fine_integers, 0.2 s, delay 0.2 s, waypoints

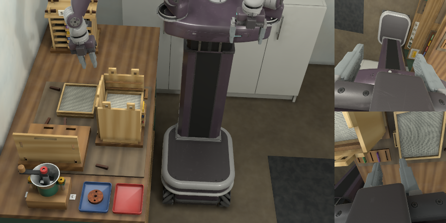R 253 -509 239, 1 18 -98, 0 -98 -18, 34. L 272 86 413, 0 0 -100, 0 -100 0, 94. Base. Camera 1657 -195 1457, -69 0 -72, -3 100 3
25296,-50877,23888,-29596,-9,-119,3388,27230,8558,41324,-31416,6,10,9400,0,0,0

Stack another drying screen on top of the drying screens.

25253,-51004,12605,-30136,-24,466,3388,27366,8670,41281,-31413,2,12,9400,7,53,6
